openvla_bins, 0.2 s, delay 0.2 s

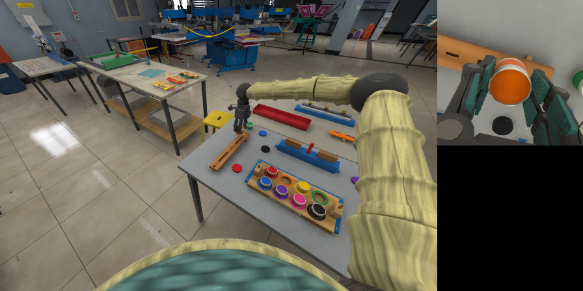R 132 -109 934, 0 71 70, 58 -57 58, 47. Base. Head -4 43. Camera 679, 0 -73 -69

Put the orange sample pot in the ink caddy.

150 147 101 128 128 128 86 128 128 128 128 128
